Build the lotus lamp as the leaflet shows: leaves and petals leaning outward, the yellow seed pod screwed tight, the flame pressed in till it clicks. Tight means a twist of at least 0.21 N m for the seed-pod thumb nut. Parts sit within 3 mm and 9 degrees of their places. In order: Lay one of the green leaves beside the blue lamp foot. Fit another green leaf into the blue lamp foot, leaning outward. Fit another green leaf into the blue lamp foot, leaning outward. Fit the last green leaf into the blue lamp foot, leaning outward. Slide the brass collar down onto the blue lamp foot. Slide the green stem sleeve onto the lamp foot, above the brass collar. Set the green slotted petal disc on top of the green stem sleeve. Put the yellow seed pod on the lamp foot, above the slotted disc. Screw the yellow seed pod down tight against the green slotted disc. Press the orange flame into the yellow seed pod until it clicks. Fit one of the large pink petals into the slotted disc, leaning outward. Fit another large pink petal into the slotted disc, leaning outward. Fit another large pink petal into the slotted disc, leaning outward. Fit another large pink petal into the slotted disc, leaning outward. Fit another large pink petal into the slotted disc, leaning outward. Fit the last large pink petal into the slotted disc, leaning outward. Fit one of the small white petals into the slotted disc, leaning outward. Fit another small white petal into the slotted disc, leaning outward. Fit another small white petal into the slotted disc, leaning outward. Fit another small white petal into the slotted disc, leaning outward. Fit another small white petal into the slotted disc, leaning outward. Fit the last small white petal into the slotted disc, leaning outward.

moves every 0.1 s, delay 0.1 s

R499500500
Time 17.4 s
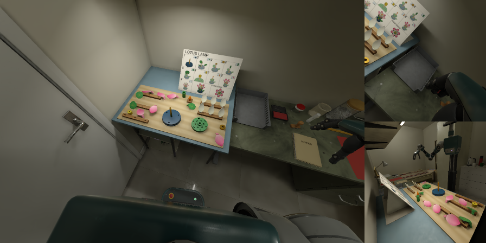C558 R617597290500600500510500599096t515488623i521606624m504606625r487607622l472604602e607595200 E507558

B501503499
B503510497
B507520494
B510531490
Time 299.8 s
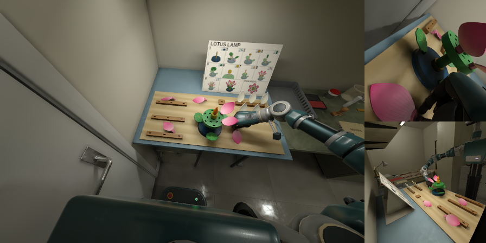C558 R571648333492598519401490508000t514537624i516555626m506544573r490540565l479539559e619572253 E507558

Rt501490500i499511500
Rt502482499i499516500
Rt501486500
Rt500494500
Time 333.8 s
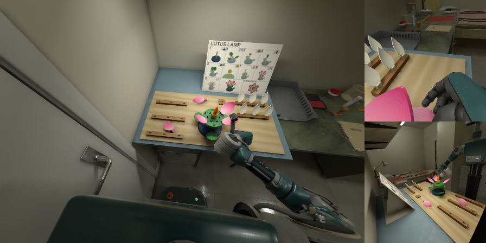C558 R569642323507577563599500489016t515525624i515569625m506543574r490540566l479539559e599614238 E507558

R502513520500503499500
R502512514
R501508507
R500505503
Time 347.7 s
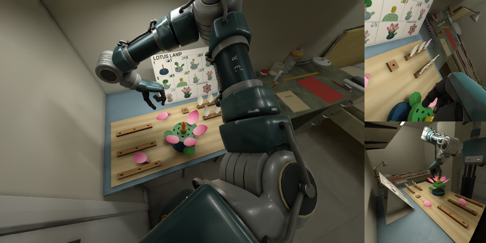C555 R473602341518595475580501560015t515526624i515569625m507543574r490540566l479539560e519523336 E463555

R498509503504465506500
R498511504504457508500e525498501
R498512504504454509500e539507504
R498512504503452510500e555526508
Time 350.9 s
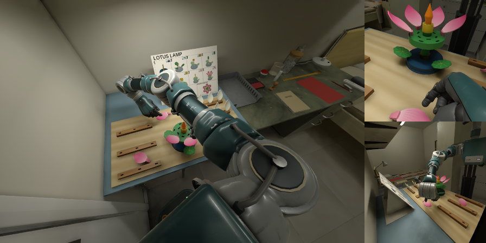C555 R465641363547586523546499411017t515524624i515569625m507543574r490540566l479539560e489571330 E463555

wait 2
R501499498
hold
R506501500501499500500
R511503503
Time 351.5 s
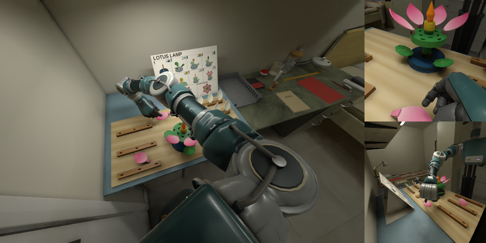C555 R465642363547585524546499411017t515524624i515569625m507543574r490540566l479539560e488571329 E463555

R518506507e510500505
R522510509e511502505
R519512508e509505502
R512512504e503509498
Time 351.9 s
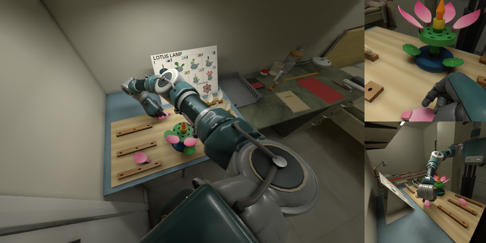C555 R472644366547585525547500412017t515524624i515569625m507543574r490540566l479539560e493571332 E463555

R507509502e500508496
R504505500501499500500e499505497
R502502499
hold
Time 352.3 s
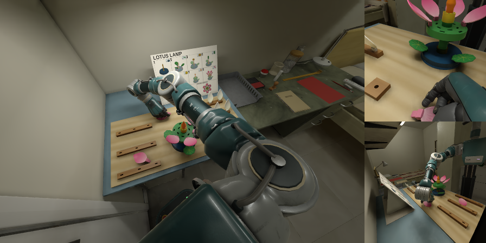C556 R476649368546585525548500412017t515524624i515569625m507543574r490540566l479539560e494573332 E463555

hold
hold
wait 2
R501498497
hold
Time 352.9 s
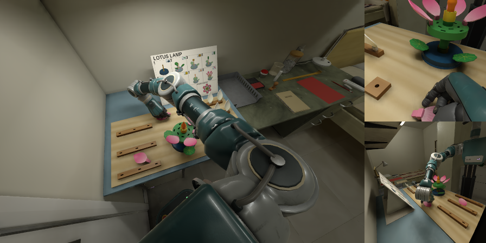C556 R476649368546585526548500412017t515524624i515569625m507543574r490540566l479539560e494573332 E463555

hold
hold
Rt500504500i500495500
hold
R501498498t500504500i500495500
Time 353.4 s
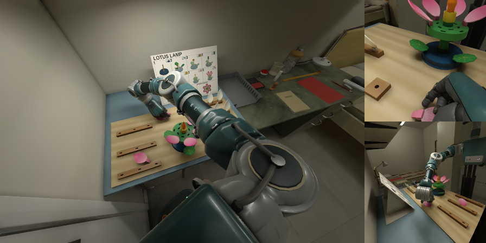C556 R476649368546585526548500412016t515525624i515569625m507543574r490540566l479539560e494573332 E463555

Rt500503500i500495500
Rt500503500i500495500
Rt500503500i500494500
Rt500503500i501494500
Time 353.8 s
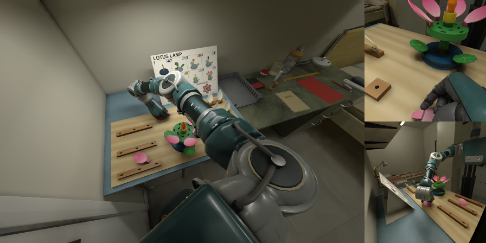C556 R476649368546585526548500412008t515530624i515562626m507543574r490540566l479539560e495573332 E463555

Rt500501500i500497499
Rt501505499i501494498m500500499r500500499l500500499
Rt501510497i502491496m500500497r500500497l501500497
hold
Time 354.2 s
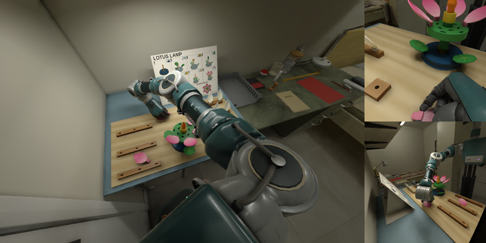C555 R476649368546585526548500412006t515530624i516559626m507543574r490540566l479539560e495573332 E463555

Rt501508498i501493498m500500497r500500497l501501497
Rm500500497r500500497l501500497
Rm500500497l500500498
Rm500500497r500500497l500500498
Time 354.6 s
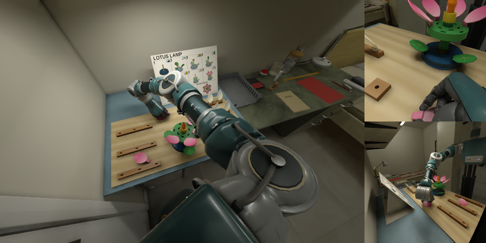C556 R476649368546585526548500412004t515532624i516559625m507543570r490540562l479539556e495573332 E463555

hold
Rm500500497r500501497l500501498
R500497498
R500492498
R502485495499502502500m500501498r500501499l500501499
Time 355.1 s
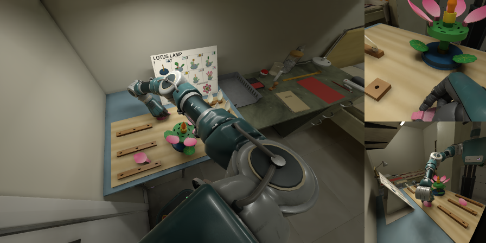C556 R476649368546585526548500412004t515532624i516559626m507543565r490541558l479540553e495573332 E463555

R505477489497505506500
R510470481495509512500t501508498i501491497r500501499
R514467471494513518500t501510497i501490496r500501499e566467521
R517466463493516523500t501512497i502488496e580469515
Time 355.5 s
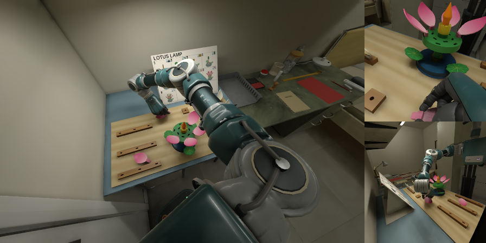C556 R478640364540590519542501409005t515532624i516558625m507544564r490542557l478541552e507564339 E463555

R518466456492519527500t501514496i502486496l500501499e590478506
R519466453493520530500t502516495i503485495m500501499e598488494
R520466451495521531500t502516495i503483494
R520468451497520531500i503483493
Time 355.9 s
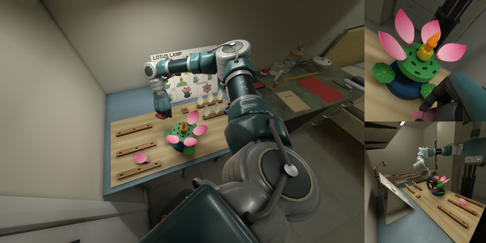C556 R484626346506600504516503401004t515532624i516558626m507545563r490543556l478542551e544553342 E463555

R517475455499518528500
R513484462500515523500
R508497473500511516500
R505507484500507510500
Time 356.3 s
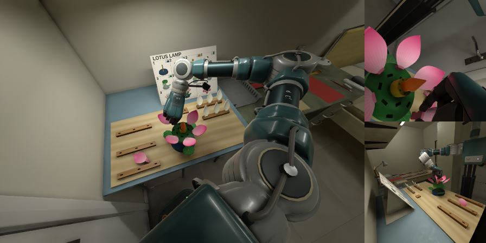C555 R489615328468595506489503401004t515532624i516558626m507545563r490543556l478542551e579554328 E463555

R502511493t502514496i502487495
R501510497t502509497i501492497r499501499
Rt502507498i501493498r499501500
hold
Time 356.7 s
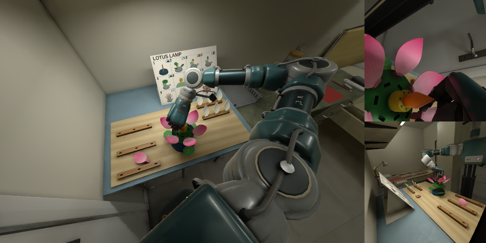C555 R490619324460591509483502402005t515532624i516558626m507545563r490543556l478542551e585555323 E463555

Rm500499501l501500501
hold
R499500499
hold
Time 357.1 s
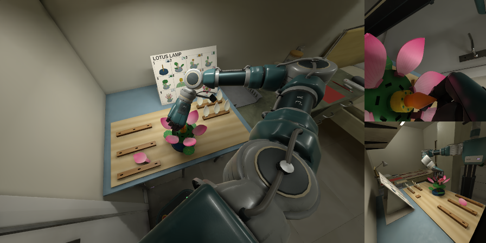C555 R490619324460591508483502402005t516532624i516559626m507545563r489543556l478542551e585555323 E463555

R499501499499500501500
R499502499498500501500
R499503499498501501500
R499504498
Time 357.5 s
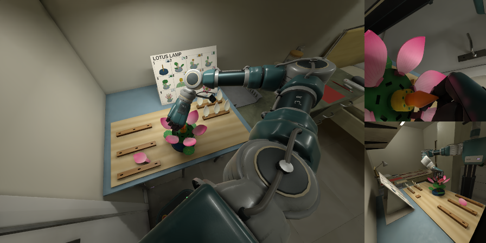C555 R490620325459591507483500402005t516532624i516559626m507544564r489543556l478542551e585556323 E463555

R499504498
R499505498
hold
R500501499
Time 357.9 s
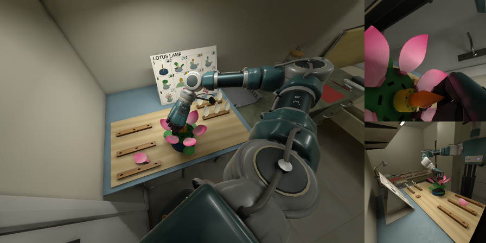C555 R490622324459591506482499402005t516532624i516559626m507544564r489543556l478542551e584556324 E463555

hold
hold
hold
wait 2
R499500499
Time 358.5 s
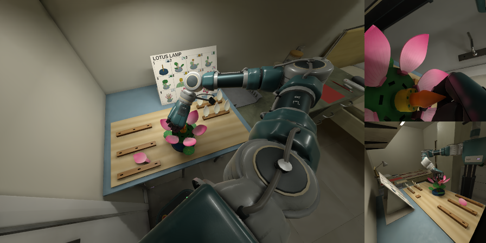C555 R490622324459591506482499402005t516532624i516559626m507544564r489543556l478542551e584556324 E463555

hold
hold
hold
R501502498t500505499i500493498r500499501l500499501
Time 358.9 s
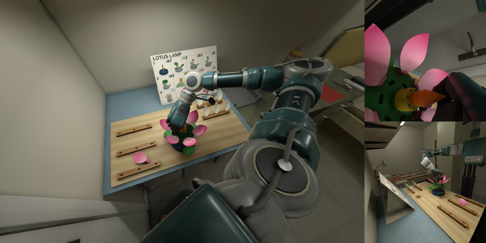C555 R490622324459591506482499402005t516532624i516559626m507544564r489543556l478542551e584556324 E463555

R501504498t500504499i500494498m500500502
R501505498t500503499i500495498m499500503r500499502l501499502
R500505499r500499502l501499502
R500504499m500500502
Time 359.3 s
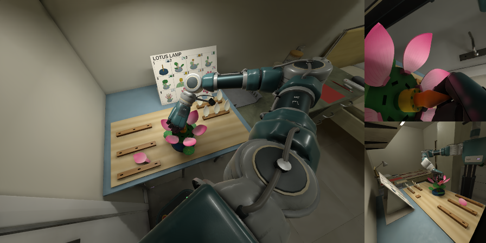C555 R490624324459591506482499402006t516531624i516558625m506544566r490542558l478541553e584556324 E463555

Rr500499501
hold
hold
Rt500502500i500498500
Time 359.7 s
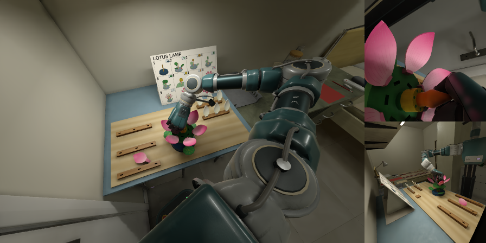C555 R490625324459591506482499402005t515531624i516559625m507544567r490541560l479540554e584557324 E463555

Rt501500500i500499500
Rt500499500i500501500
Rt500498500i500501500
Rt500497500i500502500
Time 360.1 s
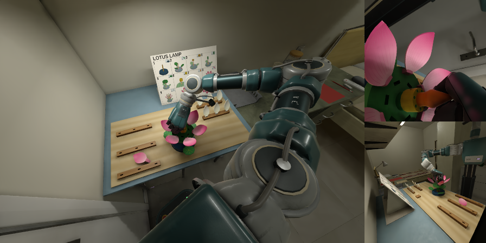C555 R490625324459591506482499402007t515530624i516560626m507544567r490541560l479540554e584557324 E463555

Rt500497500i500503500
Rt500496500i499508499m500500502r500500502l500500502
Rt500498500i499509499l500500503
R499499498i500506499m500500502r500500502
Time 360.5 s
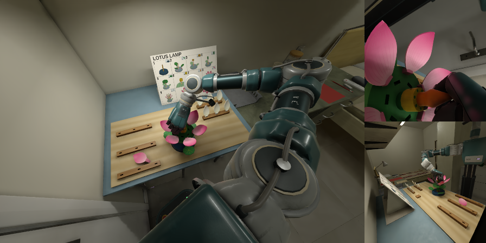C555 R490625325459591506482499402014t515526624i515565625m507544568r490541561l478540555e584557324 E463555

Ri500501500m499500502r500500502
Rm499500502r500500502l500500502
Rm500500502r500500502
R501497498m500500502r500500502
R503493498m500500502l501499501
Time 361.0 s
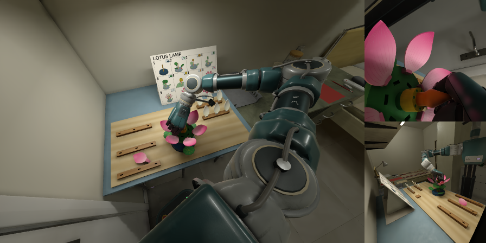C555 R490625324459591506482499402016t515526624i515569625m506544571r490541564l478540558e584557324 E463555

R504484497m500500502
R505473496m500500502r500499501
R498468493
R486469488
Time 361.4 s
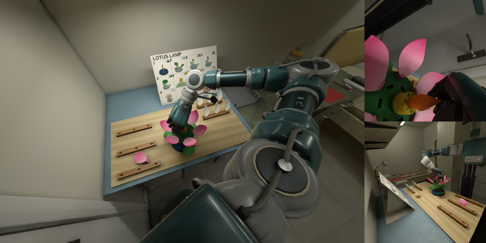C555 R492618324459591507482499402015t515526624i515569625m506544573r490541565l479539559e587556322 E463555

R471476481
R457487475
R451495472
R452498472
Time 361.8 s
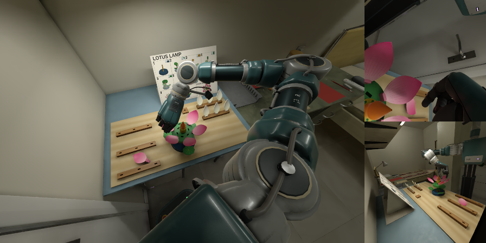C555 R480608317459591507482499402015t515526624i515569625m506544574r490540566l479539559e580555327 E463555

R461498476
R474499482
R486500489
hold
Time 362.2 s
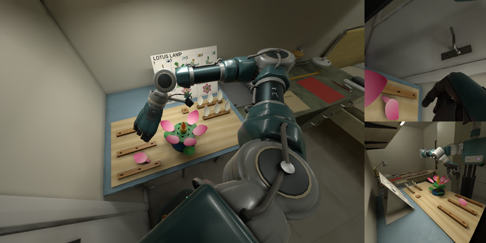C555 R465608307460591506482499402015t515526624i515569625m506544574r490540566l479539559e565555336 E463555

hold
hold
hold
B495500500
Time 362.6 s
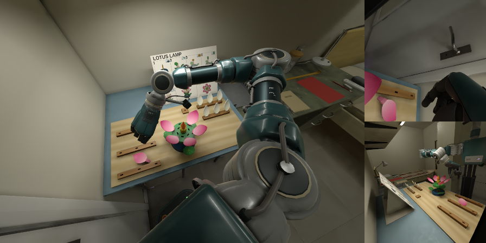C555 R463608306459591506482499402015t515526624i515569625m506544574r490540566l479539559e563555337 E463555

B483502499
B468503499
B458504498
B456504498
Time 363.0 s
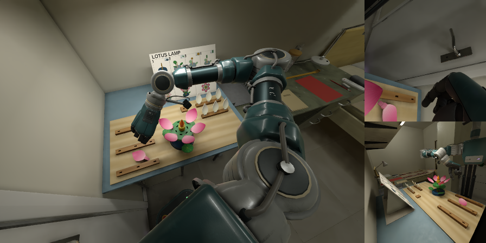C556 R464608305460591506482498402015t515526624i515569625m506544574r490540566l479539559e565555335 E463555

B465503498
R497501502 B481502499
hold
hold
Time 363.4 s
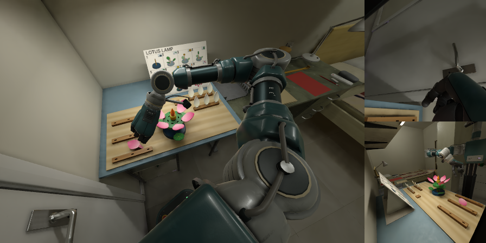C555 R463607307459591507482499402015t515526624i515569625m506544574r490540566l479539559e562556339 E463555

hold
hold
hold
hold
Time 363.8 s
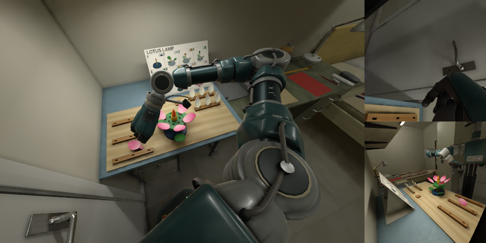C556 R463608306459591506482499402015t515526624i515569625m506544574r490540566l479539559e564555336 E463555

hold
hold
R496503500500500497500t500502500i500498500
R491507501499501492500
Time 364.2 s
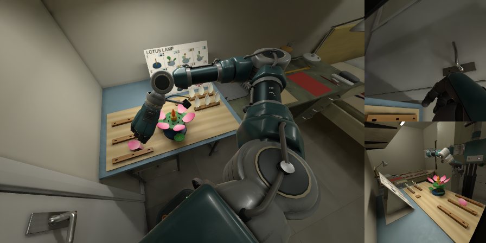C555 R463608306459591506482499402015t515526624i515569625m506544574r490540566l479539559e563555337 E463555

R479515505497502484500t500503500i500497500m500500498r500500498l500500498
R469523509495503476500t500499500i500501500m500500501r500500501l500500501
R462530512493503470500t500503499i500497499m500500499r500500499l500500499
R460533513492503467500t500499500i500499500m500500501r500500501l500500501e412508504
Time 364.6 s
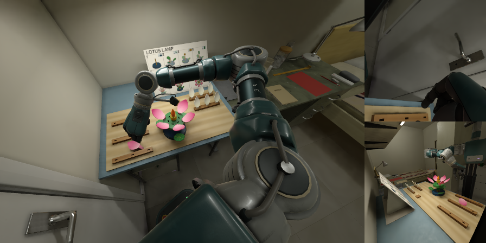C555 R456614309481598503479499402012t515528624i515567625m506544573r490540565l479539558e545556342 E463555

R463531512493503469500t500502500i500498500e414511495
R468528510495503474500t500502500i500498500m500500498r500501498l500500499e426514488
R473525509495503477500m500500497r500500497l501500497e434519482
R475523509495503479500t500498501i500501501m500500501r500500501l501500501e436522475
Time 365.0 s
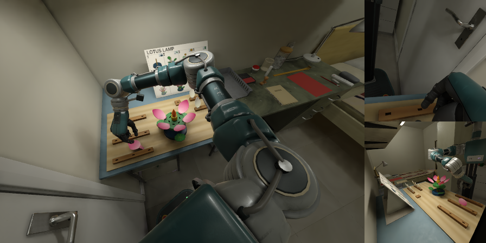C555 R443628314525596492475498403010t515530624i516565625m506544573r490540565l478539559e511561340 E463555

R478522507496502483500r500500502
R482521505497501486500r500500502l500500502
R486519504498501488500
R492515502499501493500
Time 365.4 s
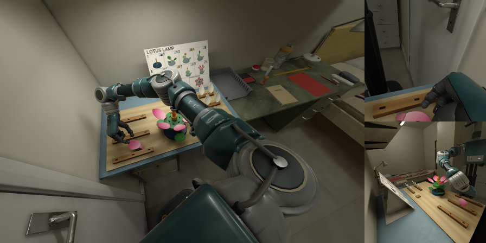C555 R434637317550585484471499404012t515528625i516566626m506544574r490540566l479539560e487570329 E463555

R497510500500500497500
R500505500
hold
hold
